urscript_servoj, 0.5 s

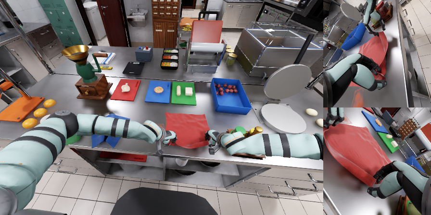R joints 60 63 -96 116 32 -56 104, 415 -206 887, -1 0 -100, 97 22 0, 24, tips 13 21 104, 17 58 105, 4 58 105. L joints 58 36 -85 104 48 -52 59, 389 -3 888, 0 0 -100, -61 79 0, 24, tips 13 -21 104, 18 -58 105, 3 -58 105. Torso joints 358. Base. Head 6 46. Camera 89 7 1488, 67 7 -74, 10 -100 0
servoj([1.0443, 1.1012, -1.6730, 2.0194, 0.5533, -0.9797, 1.8148]) # right
rq_move(178) # right
set_thumb([0.013, 0.021, 0.104]) # right
set_index([0.017, 0.058, 0.105]) # right
set_middle([0.004, 0.058, 0.105]) # right
servoj([1.0157, 0.6317, -1.4779, 1.8238, 0.8314, -0.9155, 1.0267]) # left
rq_move(178) # left
set_thumb([0.013, -0.021, 0.104]) # left
set_index([0.018, -0.058, 0.105]) # left
set_middle([0.003, -0.058, 0.105]) # left
set_torso([0.358])
set_base([0.000, 0.000, 0.0000])
set_head([0.0982, 0.7994])

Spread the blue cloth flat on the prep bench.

servoj([1.0997, 1.1930, -1.6560, 2.1601, 0.6377, -1.0541, 1.8110]) # right
rq_move(177) # right
set_index([0.017, 0.059, 0.105]) # right
servoj([1.0424, 0.7252, -1.4520, 1.9730, 0.8651, -1.0052, 1.1242]) # left
rq_move(179) # left
set_base([0.000, 0.000, 0.0002])
set_head([0.1002, 0.7989])
